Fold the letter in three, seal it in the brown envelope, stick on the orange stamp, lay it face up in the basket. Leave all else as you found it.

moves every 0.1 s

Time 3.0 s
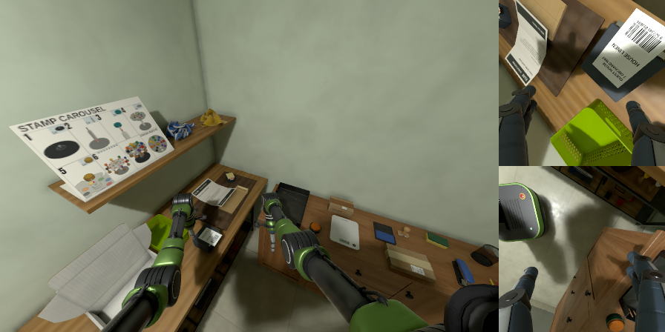C536 R530717378500600500487500599126t500425646i512574647m488574647e542631315 L424703390494588547512548413126t500575645i512426647m488426647e437641292

R500499498 L500499499
R501501499504499503500 L513498496502504499500
R502504501509497508500 L533497493505510497500
R504505498514494513500 L553496489508516496500
R507503494517492516500 L563495487509519495500
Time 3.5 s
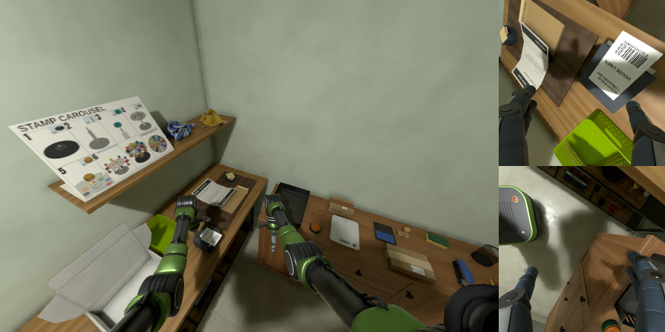C536 R530719379491599509484490598126t500425646i512574647m488574647e545638309 L435703388502585552504552415126t500575645i512426647m488426647e440644288

R509500487517491518500 L567494486509520494500
R511498482516490518500 L567495486509520494500
R514496477515489518500 L567495487510521494500
R516494473515488518500 L566496487510521494500
R519491468515487518500 L566495486510521494500
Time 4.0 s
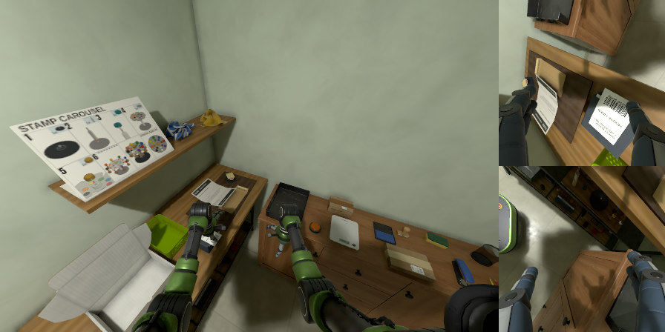C536 R534718372465590526476464590126t500425646i512574647m488574647e553654289 L462701384524577559485563424126t500575645i512426647m488426647e447652278

R522488463515487517500 L566495485509520494500
R526486459515487517500 L566494484509520494500
R530485455516487516500 L566495484509520494500
R534483453517488516500 L565494484510521494500
R538482450518489515500 L565495484510521494500
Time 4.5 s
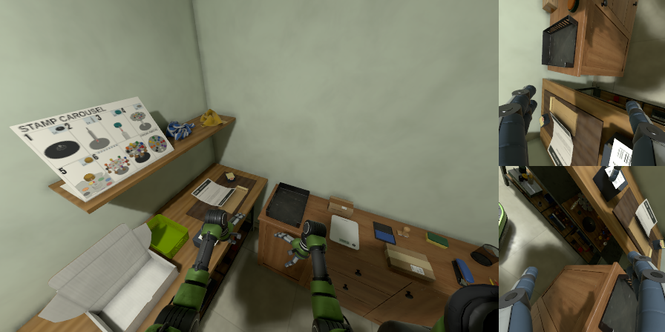C536 R545712356440572536472440575126t500425646i512574647m488574647e558663267 L488699379546567559471574439126t500575645i512426647m488426647e452655272

R543480450519490514500 L564494484510521494500
R547479450520492512500 L565494484509520493500
R552479452521494510500 L565494483509520494500
R555479454521496508500 L565495482509520494500
R557480457522497506500 L564495482509521494500
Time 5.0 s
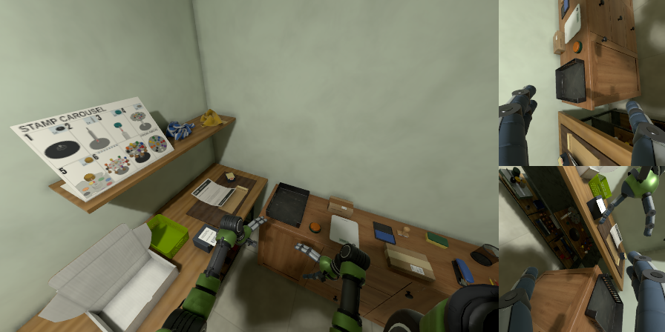C536 R565703338427550546477418552126t500425646i512574647m488574647e557665249 L515697372566555551463583458126t500575645i512426647m488426647e458656269

R559481460522499504500 L564494482510521494500
R561483463522500501500 L564494482510521494500
R563484465521500499500 L564494481510520494500
R557486468519500497500 L558494483508518494500
R548489473515500497500 L548495485507516495500
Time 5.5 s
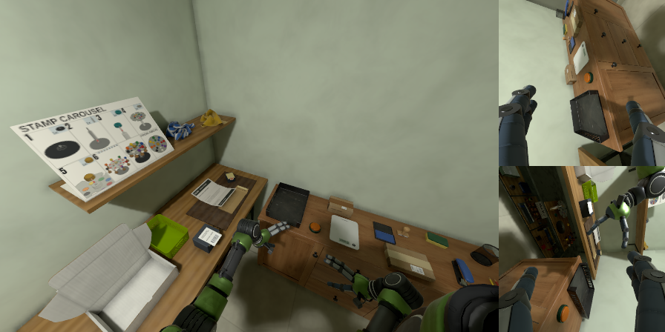C536 R589696325426534558478406526126t500425646i512574647m488574647e556666246 L541695366582544537461590480126t500575645i512426647m488426647e464654270

R532492481510501497500 L532497489505511497500
R517495490506501498500 L517498493503506498500
R506498495
L500499498
hold
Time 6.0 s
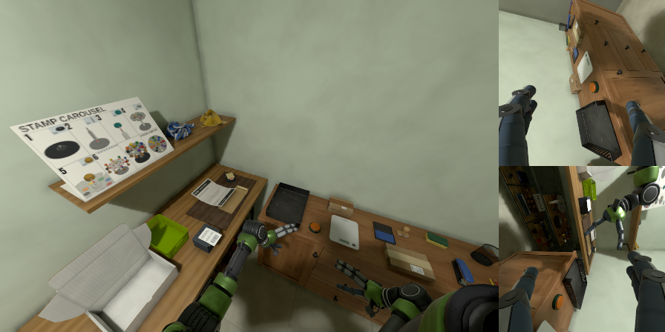C536 R595695321427531561476405520126t500425646i512574647m488574647e558665246 L547694364586541532462591486126t500575645i512426647m488426647e466653271

R499499499
hold
hold
R499498499 L499498498
L498498498
hold
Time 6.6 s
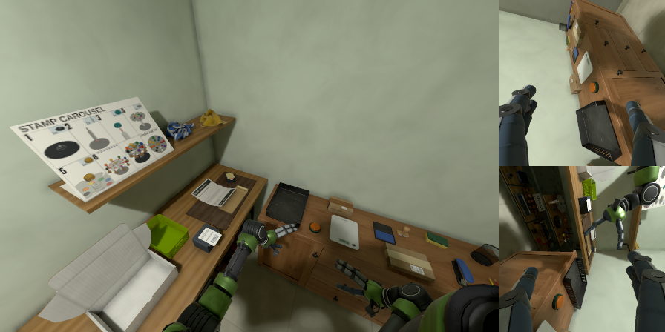C536 R595695321427531561476405520126t500425646i512574647m488574647e558665246 L547694363585541532462591486126t500575645i512426647m488426647e466653271

hold
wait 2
B502499502
B506495507
R499499499 B511490515
B518485523
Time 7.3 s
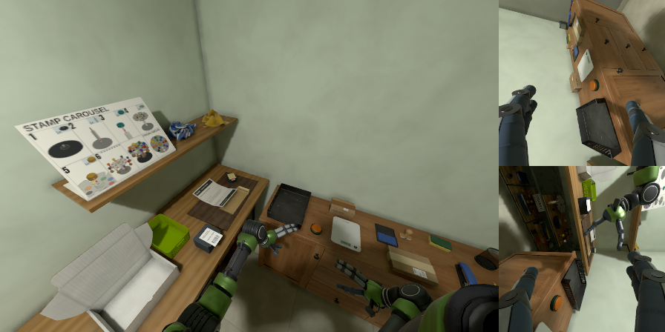C536 R596694322427531561476405519126t500425646i512574647m488574647e559666248 L547693364586541532462591486126t500575645i512426647m488426647e467653273

B524481530
B530476537
B535472544
B541468550
B546465555
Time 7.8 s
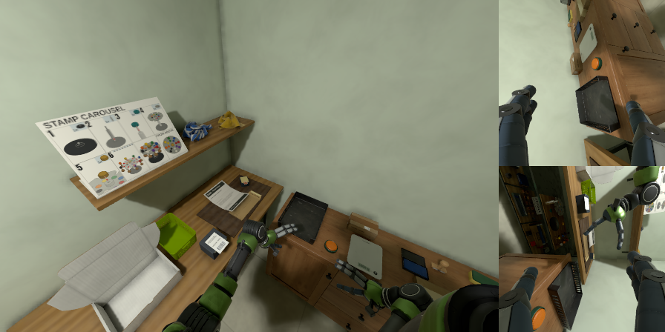C536 R595695322427531561476405520126t500425646i512574647m488574647e559665251 L547694364585541532462591486126t500575645i512426647m488426647e467653274

B550463561
B553461565
B556458569
B558456571
B560455574
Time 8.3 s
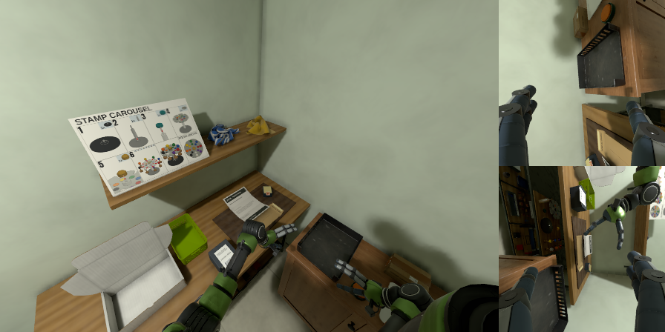C536 R595695322427531561476405520126t500425646i512574647m488574647e557665247 L547694364585541532462591486126t500575645i512426647m488426647e466653272

B561455575
B562455575
B562455575
B561455574
B559456572
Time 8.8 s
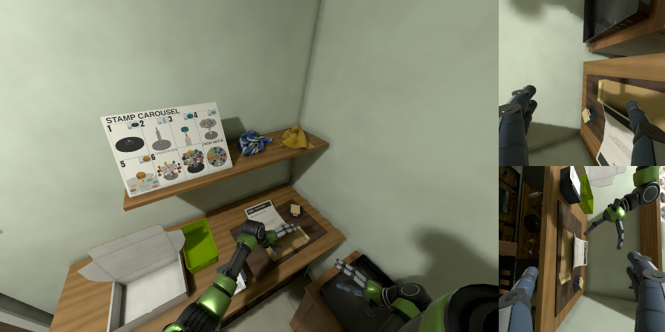C536 R595695321427531561476405520126t500425646i512574647m488574647e558665251 L546694364585541532462591486126t500575645i512426647m488426647e466653274

B556458568
B553460565
B549463561
B545465556
B541469550
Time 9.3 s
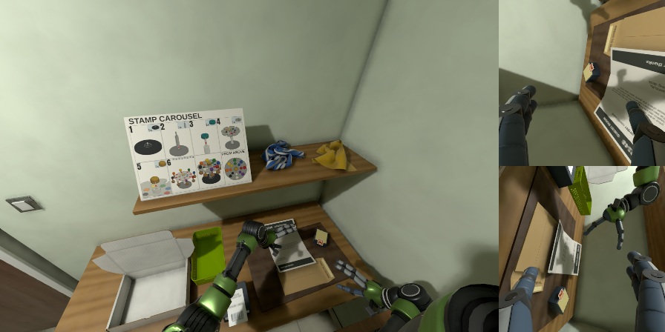C536 R595695321427531561476405520126t500425646i512574647m488574647e557665246 L546694363585541532462591486126t500575645i512426647m488426647e465654270

B536472544
B530476538
B524480531
B518485523
B512490515
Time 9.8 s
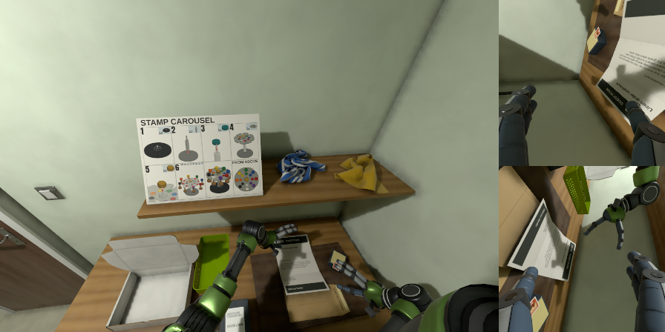C536 R595695320427531561476405520126t500425646i512574647m488574647e557665245 L546694363585541532462591486126t500575645i512426647m488426647e465654269

B506495508
hold
hold
hold
hold
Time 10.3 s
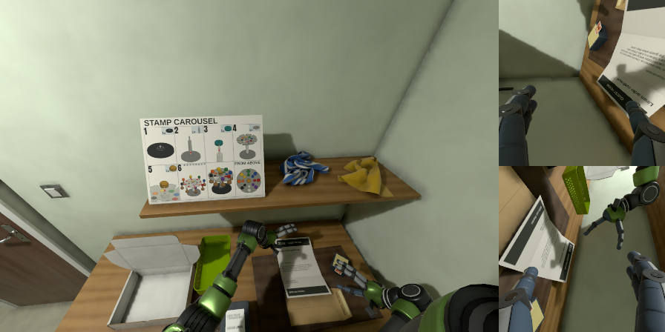C536 R595695321427531561476405520126t500425646i512574647m488574647e558666247 L547693363586541532462591486126t500575645i512426647m488426647e466654271

hold
R500501500 L500501500
R499506499e500507500 L499506499e500506500
R498513498e500515500 L498514498e500515500
R498521498e500523500 L498521498e500523500
